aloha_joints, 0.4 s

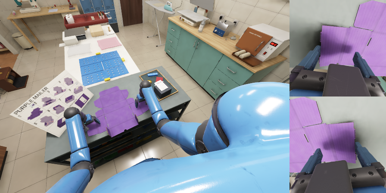R joints 4 21 79 8 -101 -5, 562 -218 38, 0 14 -99, 4 -99 -14, 94. L joints 2 17 85 8 -102 3, 544 198 38, 1 -14 -99, 5 -99 14, 94. Torso joints 760. Base. Camera 97 -31 817, 54 -25 -80, -42 -91 0
[0.030, 0.304, 1.478, 0.143, -1.777, 0.054, 1.00, 0.070, 0.369, 1.381, 0.144, -1.763, -0.083, 1.00, 0.760, 0.000, 0.000, 0.000]

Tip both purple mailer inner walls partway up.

[0.123, 0.311, 1.537, 0.436, -1.850, 0.048, 1.00, 0.156, 0.394, 1.411, 0.431, -1.867, -0.089, 1.00, 0.760, 0.000, 0.000, 0.000]
